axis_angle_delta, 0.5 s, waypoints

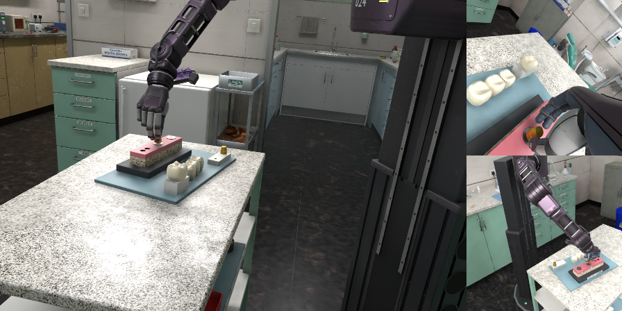R 440 -314 84, 0 -2 -100, 43 90 -1, 19, tips 13 24 104, 20 55 105, 5 55 105, -8 33 55, -18 33 50. Base. Camera 576 609 360, -32 -89 -32, -95 31 8

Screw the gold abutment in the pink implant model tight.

position: -0.2 -0.1 -0.2; rotation: -0.01 0.00 1.00 62.9; gripper: 1.9; thumb: 0.0 0.0 0.0; index: 0.0 0.0 0.0; middle: 0.0 0.0 0.0; ring: 0.0 0.0 -0.1; little: 0.0 0.0 0.0
base: 0.0 0.0 0.0
